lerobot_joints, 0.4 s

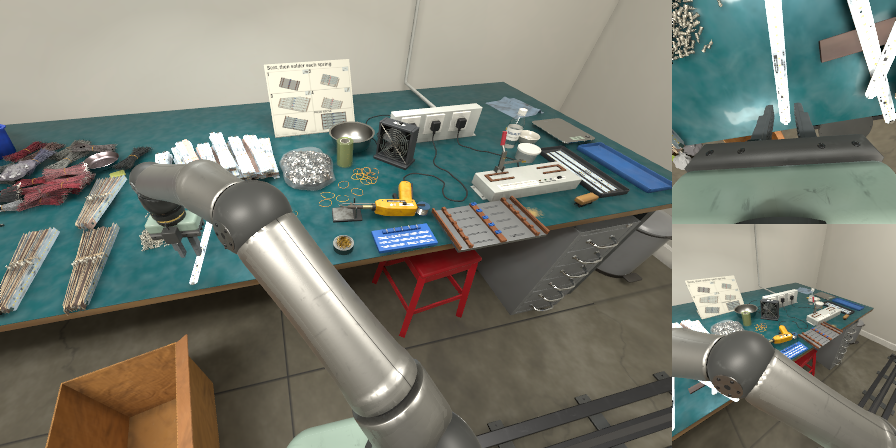R joints -34 52 8 60 -6 69 46, 570 407 63, -1 -1 -100, -8 -100 1, 29. Torso joints 375. Base. Camera 13 134 640, 70 -14 -70, -20 -98 0
{"j1.pos": -33.7, "j2.pos": 51.7, "j3.pos": 7.7, "j4.pos": 59.7, "j5.pos": -6.5, "j6.pos": 69.5, "j7.pos": 45.7, "grip.pos": 26, "t1.pos": 375.0, "forward.pos": 0.0, "left.pos": 0.0, "turn_left.pos": 0.0}

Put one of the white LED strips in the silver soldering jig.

{"j1.pos": -33.8, "j2.pos": 53.0, "j3.pos": 7.6, "j4.pos": 61.1, "j5.pos": -6.6, "j6.pos": 66.5, "j7.pos": 45.7, "grip.pos": 26, "t1.pos": 375.0, "forward.pos": 0.0, "left.pos": 0.0, "turn_left.pos": 0.0}
